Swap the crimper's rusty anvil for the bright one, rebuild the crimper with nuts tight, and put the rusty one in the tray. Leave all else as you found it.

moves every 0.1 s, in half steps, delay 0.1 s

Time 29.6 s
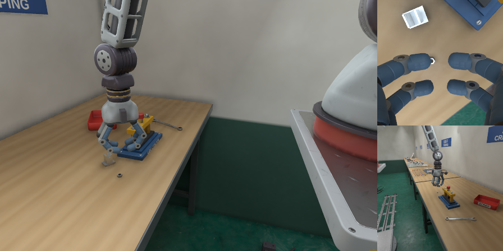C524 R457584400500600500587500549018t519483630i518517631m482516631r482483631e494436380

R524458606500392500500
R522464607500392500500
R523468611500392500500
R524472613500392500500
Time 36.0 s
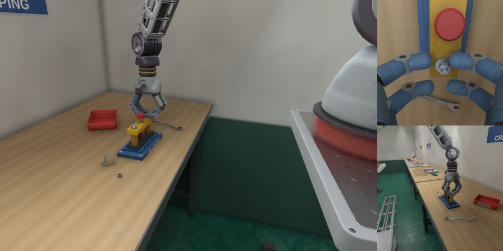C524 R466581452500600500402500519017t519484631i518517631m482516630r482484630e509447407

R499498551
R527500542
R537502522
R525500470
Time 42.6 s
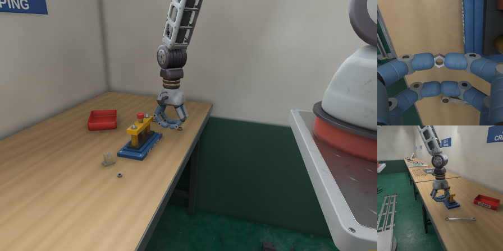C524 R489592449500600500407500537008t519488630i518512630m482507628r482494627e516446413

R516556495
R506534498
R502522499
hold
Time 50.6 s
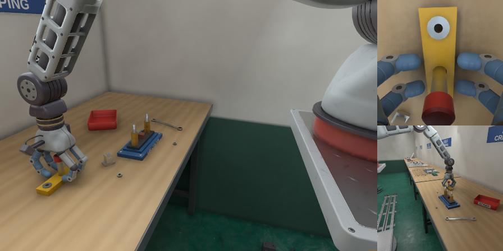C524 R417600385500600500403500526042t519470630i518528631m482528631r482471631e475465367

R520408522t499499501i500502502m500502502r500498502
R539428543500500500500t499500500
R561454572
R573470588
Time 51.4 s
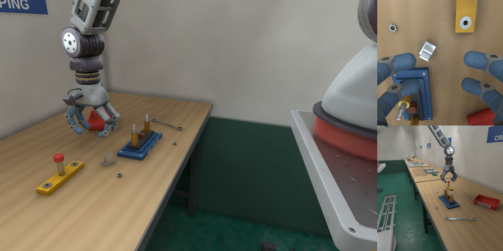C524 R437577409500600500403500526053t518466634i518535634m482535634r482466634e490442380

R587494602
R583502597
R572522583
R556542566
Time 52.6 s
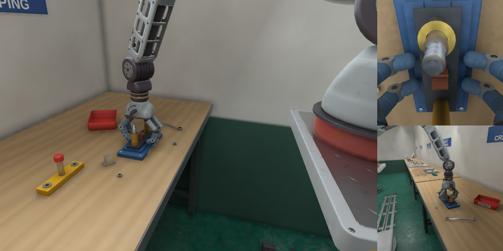C524 R462599438500600500403500526053t518466634i518534634m482534634r482466634e500456403

hold
R502508499t500504497i500497497m500497497r500504497
Rt500507497i500493497m500493497r500507497
R502508499t500510497i500490497m500490497r500510497
Rt500501500i500496499m500496499r500504499
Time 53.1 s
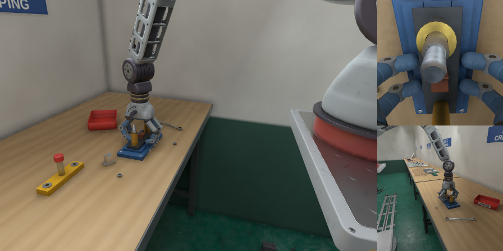C524 R462599438500600500403500526044t518470631i518530631m482530631r482470631e500457404

Rt500506498i500489495m500489495r500512495
R500500500t500512495i500481490m500481490r500519490
R500490500t500514494i500479489m500479489r500521489
R500472500t500512495
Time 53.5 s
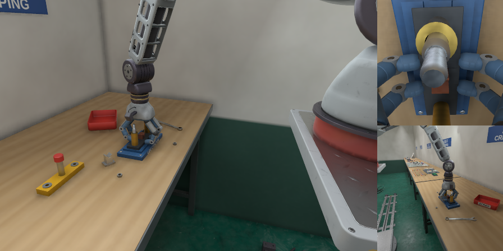C524 R462600438500600500403500526039t518473630i518527629m482527629r482473630e500457404

R500440500i500480491m500480491r500520491
R500410500
R500380500t501512495
R500372500
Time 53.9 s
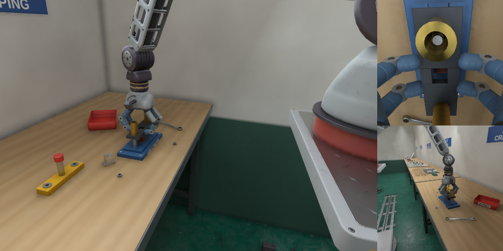C524 R462587438500600500403500526038t518473631i518527629m482527629r482473629e502449402

R496386498
R486418498
R464470495
R441516493
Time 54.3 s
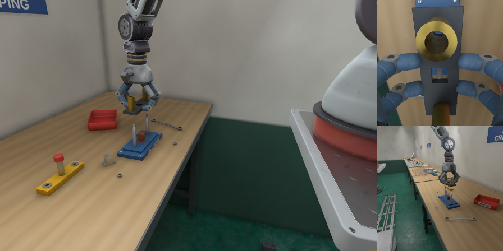C524 R460568438500600500403500526038t519473631i518527629m482526629r482473630e507434396

R417558488
R406574487
R399584484
R402586485
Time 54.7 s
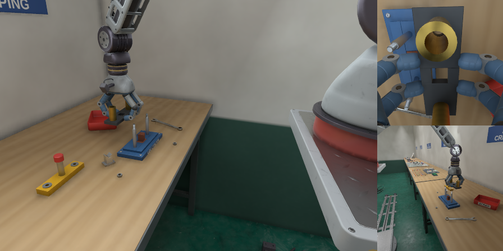C524 R444580436500600500403500526038t519473631i518527629m482527629r482473630e498446395

R410588489t499513494m500481492
R424590490
R448576492
R471558495
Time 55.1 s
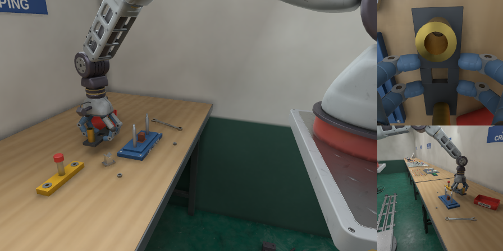C524 R427598433501600500403501526038t518473631i518527629m482527629r482473630e487471393

R487536500
R496522501
R498508501
hold
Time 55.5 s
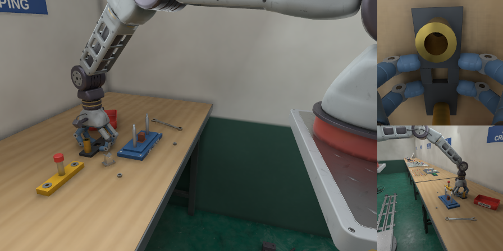C524 R425605433500600500403500525038t518473630i518527629m482527629r482473630e485482393

hold
R500496500
hold
hold
hold
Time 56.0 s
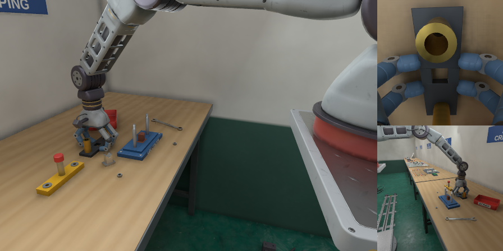C524 R424605433500600500403500525038t518473630i518527629m482527629r482473630e485482393

R500498500t501511495i500483494m500483494r500517493
R500502500t500505498i500493498m500493498r500508498
Rt500499500i500499500m500499500r500501500
Ri500500499m500501500r500499500
Rt500499500i500500499
R503496500t500499500i500501500
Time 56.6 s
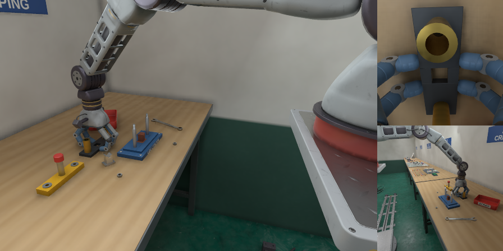C524 R424605433500600500403500526041t518471630i518528630m482528630r482471630e485482393

R504474502t500498500i500502500m500502500r500499500
R510448503t500495503i500505503m500505503r500495503
R522428506i500505504m500505503
R540424509i500504503
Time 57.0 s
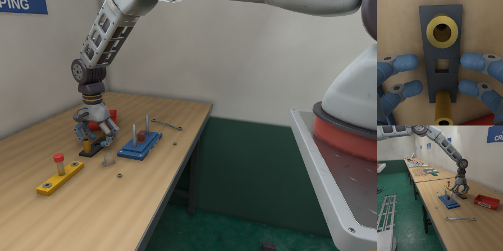C524 R426599433500600500403500526048t518468632i518531631m482531631r482469632e486477393

R559430515
R579444520
R595464525
R606478526
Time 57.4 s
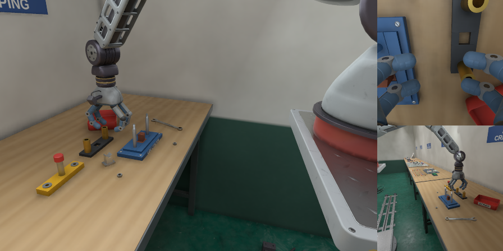C524 R439586436499600500403499525053t518466633i518534633m482534633r482466633e492459395

R610496528
R605512528
R576534520
R543544510
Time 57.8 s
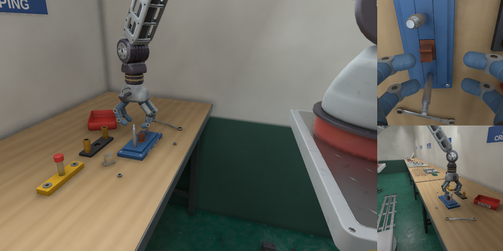C524 R460586442499600500403499526053t518466633i518534633m482534633r482466633e502449401

R518534504
hold
R500500500
hold
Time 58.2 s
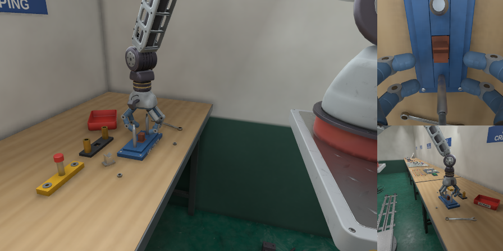C524 R464591443500600500403500526053t518466633i518534633m482534633r482466633e503451404

hold
R500520500t500505497i500496497m500496497r500503497
R500536500t500508497i500493497m500493497r500507497
R500540500t500511498i500490498m500490498r500510498
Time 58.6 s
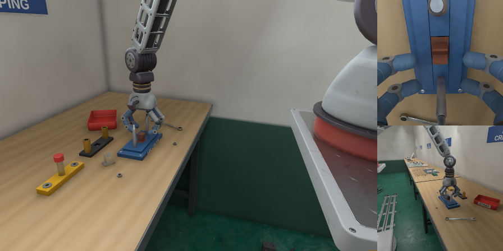C524 R464594443500600500403500526049t518468632i518532632m482532632r482468632e503452404

R498524501t500509499i500489499m500489499r500511499
R500514500t500507500i500488500m500488500r500512500
Rt500507500i500488500m500488500r500512500
Rt500508500i500490500m500490500r500510500
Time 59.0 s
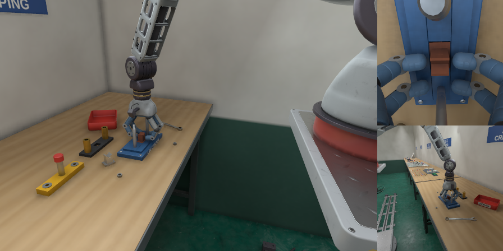C524 R463598443500600500403500526025t518479631i518520631m482520630r482480630e502457405

Rt500507500i500495500m500495500r500505500
Rt500501500i500499500m500499500r500501500
Rt500499497i500491494m500493495r500507495
Rt500505494i500482488m500485490r500515490
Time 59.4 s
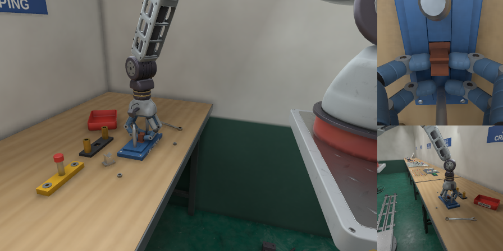C524 R463598443500600500403500526016t518484631i518516631m482513630r482487630e502457405

Rt500510491i500477484m500480486r500520486
Rt501511493i500481488m500486491r500514491
Rt501513493i500478488m500484492r500516492
R502498499t501513494
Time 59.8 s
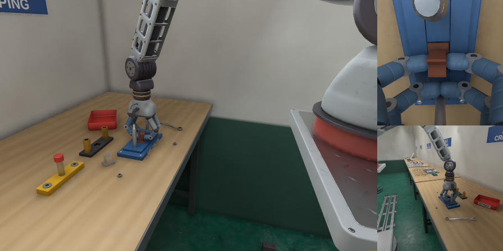C524 R463598443500600500403500526013t518484628i518513629m482506626r482494626e501457405

R502496499
R502488499t499510495i500479488m500486492r500513492
R502474499t499508496i500482490m500490494r500510494
R502446499t500505497i500486492m500493496r500507496
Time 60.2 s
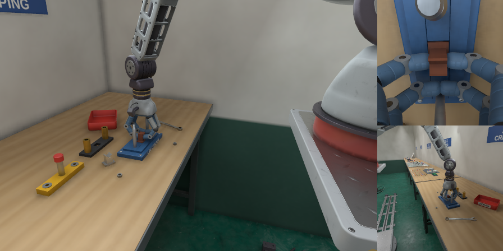C524 R463597443500600500403500526013t518484630i518513631m482506628r482494628e502457405

R501420502t500504498i500489493m500496497r500505497
R498402507t500503499i500491495m500498499r500502499
R494402515t500502499i500493496m500499499r500501499
R484430538i500494497m500499500
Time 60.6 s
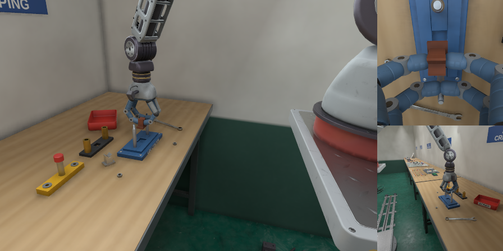C524 R463581443500600501403500526013t518483631i518512631m482506628r482494628e505446402

R475466562t500502499i500495497m500499500r500500499
R465510588m500499500r500501500
R460534599r500501500
R462558595t500504498
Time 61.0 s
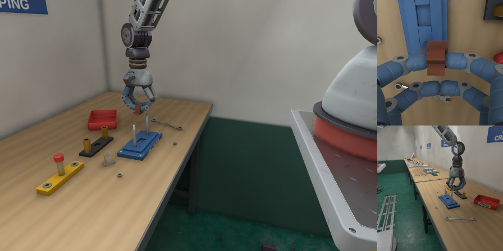C524 R457576457500600500403500526014t518482631i518512631m482507629r482493629e506447405

R468568580
R477580561
R482584545
R487574525
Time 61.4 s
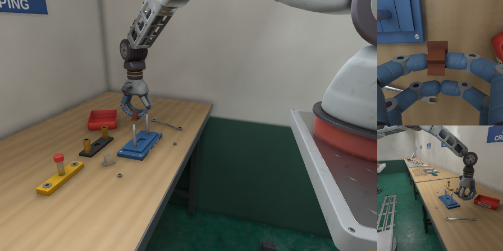C524 R452590472500600500403500525014t518482631i518512631m482507629r482493629e504472413

R493560513
R496538505
R500524503
R500510500
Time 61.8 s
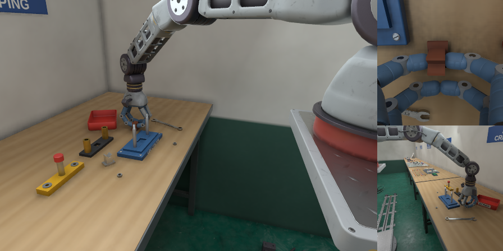C524 R450601475500600500403500525014t518482631i518512631m482507629r482493629e504488414

hold
R500500500
Ri501493497m500499499r500502499
Rm500498499
Rt500502499i500497498m500499499r500501499
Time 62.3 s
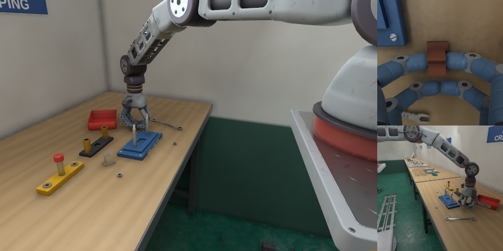C524 R450602475500600500403500525014t518482630i518512631m482507629r482493629e504489414

Rt500501500i500501500m500500501r500499500
Rt500499500m500501500
R502500499r500499500
R504500499t500498500i500500499m500502500r500499500
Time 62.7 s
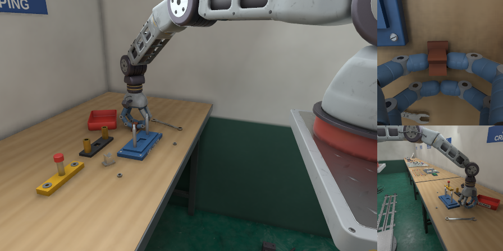C524 R450602475500600500403500525016t518482630i518514632m482507629r482492629e504489414

Rt500498500i500501500m500502500r500498500
R503486498t500495499i500505499m500506500r500494500
R501460494500504500500t500493500i500509500m500513501r500487501
R499436483500506500500t500491501i500511499m500516501r500485501
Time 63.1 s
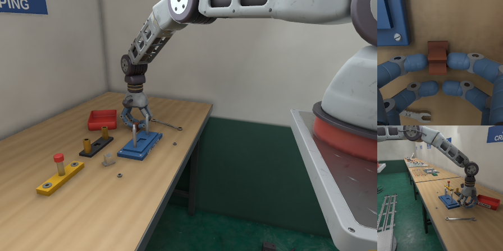C524 R451600474500600500403500526022t518478630i518516631m482511629r482489629e504488415

R497426470500508500500t500491502i500512500m500516501r500484501
R495426448500512500500t500495502i500508500
R494430426499514498500t500499500
R492442405499516498500
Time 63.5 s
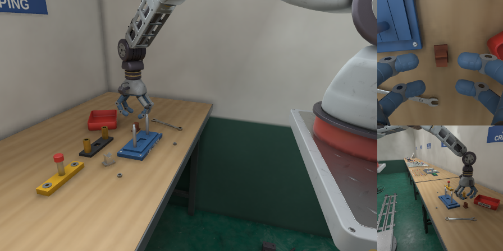C524 R450586467500600501405499532043t518469632i518528631m482527630r482472630e503470412

R491454391500516500500t500502499
R492466379500518500500
R490476373500520500500
R490490376497520500500
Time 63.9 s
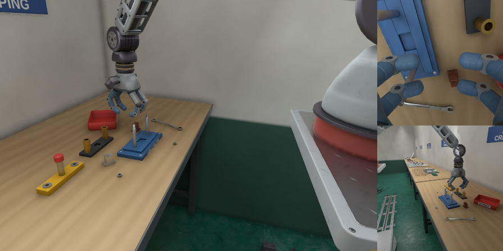C524 R449577444500600501410499544042t518471631i518529631m482529630r482471630e501450401

R491500383497518500500
R492516395499514498500
R494532404500514500500
R494548421500512500500
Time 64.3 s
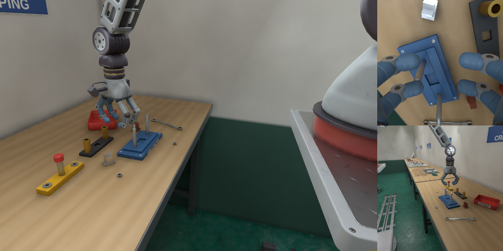C524 R447578421500600501416500554042t518471631i518529631m482529630r482471630e496441389

R496560442498510501500
R496566462497508500500
R500566480499508498500
R498548491500506500500
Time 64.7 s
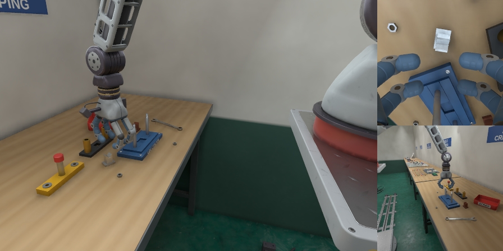C524 R446590411500600500420500560042t518471631i518529631m482529630r482471630e491446385

R500524497
hold
hold
R498520501500514500500t500502500i500498500m500498500r500501500
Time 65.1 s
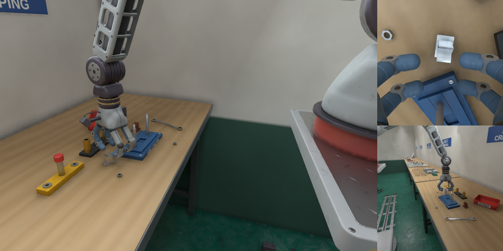C524 R446595410500600500421500561042t518471631i518529631m482529630r482471630e489451385

R496536501500526500500t500506500i500495500m500495500r500505500
R496540501500526500500t500509500i500491500m500492500r500508500
R497526500500518500500t500511500i500489500m500489501r500511501
Rt500509500i500488500m500488501r500512501
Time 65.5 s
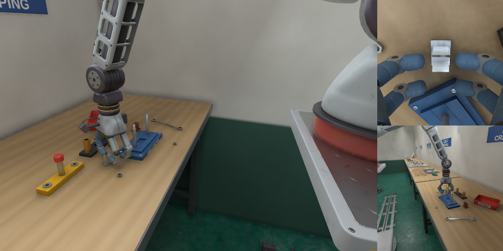C524 R446601410500600500431500572030t518478631i518523631m482524630r482476630e487456386

R497504500500504500500t500506500i500495500m500490500r500511500
Rt500505500i500495500m500495500r500505500
R500502500t500495499i500498499m500499499r500501499
Rt500500497i500490495m500492495r500508495
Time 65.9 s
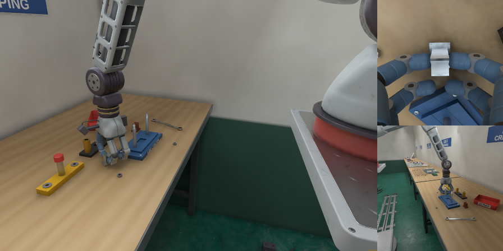C524 R445602410500600500433500574015t518485631i518516631m482513631r482487631e486457386

Rt500506494i500482489m500484490r500516490
Rt500512492i500478485m500479486r500521486
R500496500500498500500i500481488m500486491r500514491
R500488500t500514493i500479488m500485492r500515492
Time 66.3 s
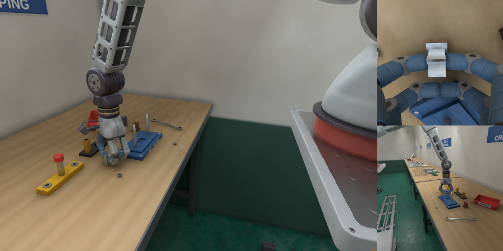C524 R446602410500600500433500574013t518483629i518512629m482506626r482493626e486457386

R501474502500494500500t500513494i500480490m500486493r500514493
R501452504500490500500t500512494i500482490m500487493r500513493
R505432509500484500500t501510495i500484491m500489494r500511494
R509418518500480500500t501508496i500487493m500492496r500508496
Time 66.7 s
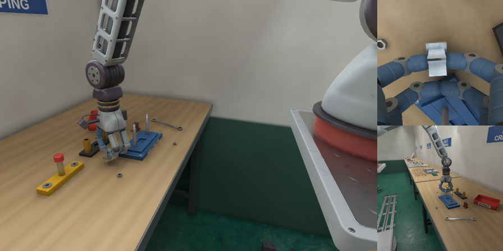C524 R446595411500600500429500570013t518483630i518511631m482506628r482494628e488453386

R515416529500476500500t501506497i500490494m500495497r500505497
R521424540500476500500t500505498i500492495m500497498r500503498
R525434549500474500500t500504498i500493496m500498499r500502499
R532448561500472500500t500503499i500494497m500499500r500501500
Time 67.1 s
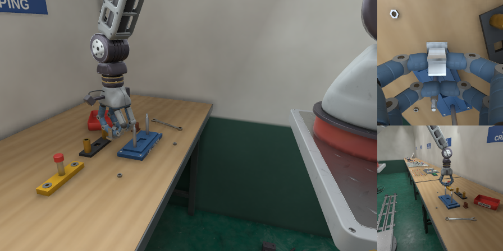C524 R449580417500600500419500558013t519483631i518512631m482506628r482494628e494441386

R538460572499472498500i500495497
R544474583499472498500m500499500r500501500
R545490587500472500500i500495498m500500499r500500499
R540514578500474500500t499503499i500496498
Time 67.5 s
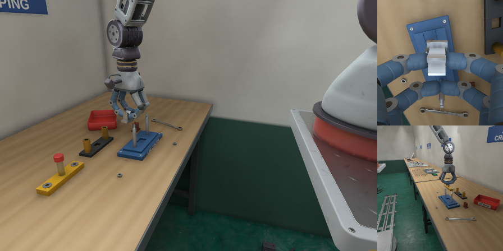C524 R457572432500600500409500541014t519482631i518512631m482506629r482493629e502436392

R532538561500478500500m500501500r500499500
R519566538500482500500t500503498i500495497m500499500r500501500
R510582520500488500500t500504498i500494497
R504582505t500504497m500498499r500502499
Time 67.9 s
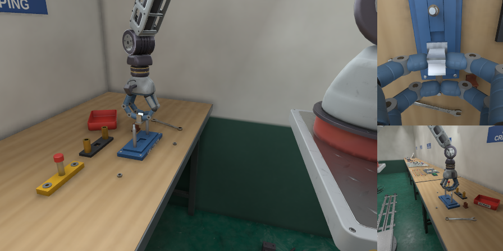C524 R462582443500600500404500527014t518482631i518512631m482507629r482492629e505443401

R500562500
R499534498
hold
hold
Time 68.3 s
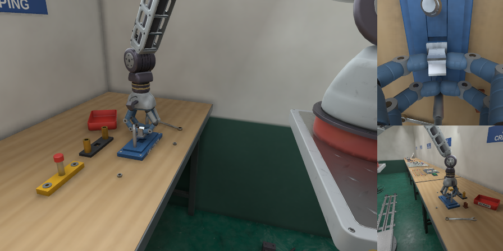C524 R463593443500600500403500526014t518482631i518512631m482507629r482493629e503453404

Rm500498499r500502499
Ri500493496
R500502500
R500508500
R500514500
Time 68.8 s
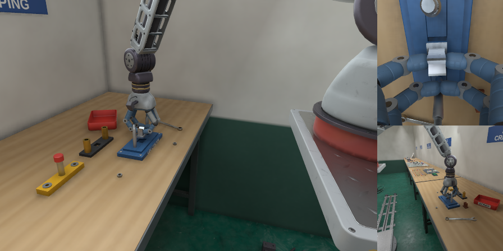C524 R462593443500600500403500526014t518482630i518512631m482507629r482493629e502453404

R500514500
R500512500
R500512500
R500512500
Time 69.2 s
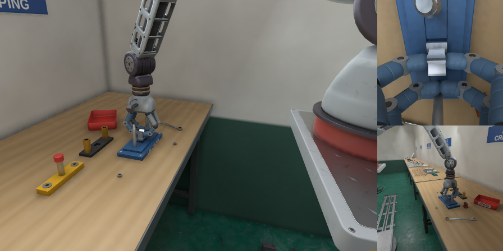C524 R462595443500600500403500526014t518482630i518512631m482506629r482493629e502455405

R500510500
R500508500
R499508498
R499506498
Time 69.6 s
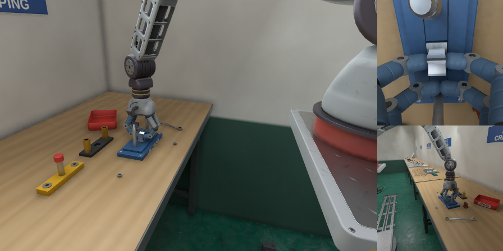C524 R463597443500600500403500526014t518482630i518512631m482506629r482493629e501457405

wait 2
Rt500502499i500497498m500499499r500501499
R502500499500502500500t500500501i500499500m500499500r500501500
Rt500499500i500501500m500501500r500499500
R503500500
